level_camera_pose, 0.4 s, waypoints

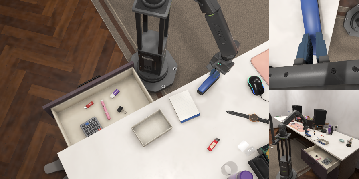R 331 1419 626, -29 91 -29, -71 -1 70, 11. Camera 2258, -4 93 36, 100 5 0
R583855406471591471429499570011

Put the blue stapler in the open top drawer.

R578855402471591471429500570066
